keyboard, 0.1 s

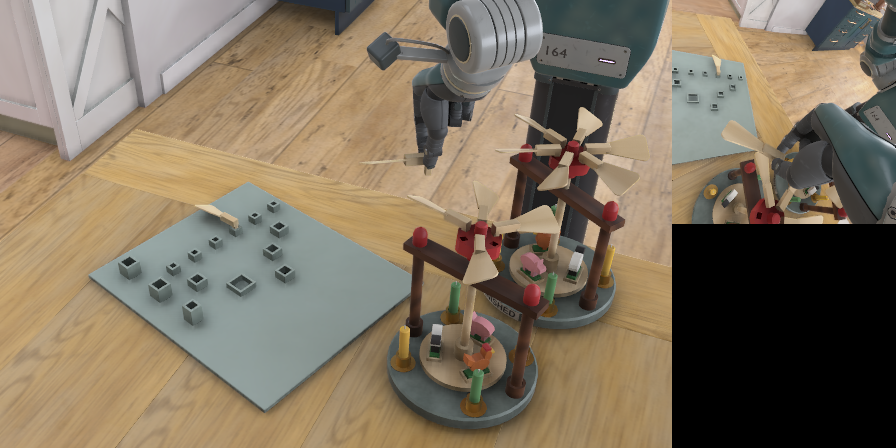R 107 549 833, -5 100 -5, -17 4 99, 0, tips 15 38 124, 16 58 125, 7 45 63, -10 42 56, -22 42 51. Base. Camera 869, 0 62 79, 100 0 0

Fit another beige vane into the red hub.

> d13 f4 s14 q2
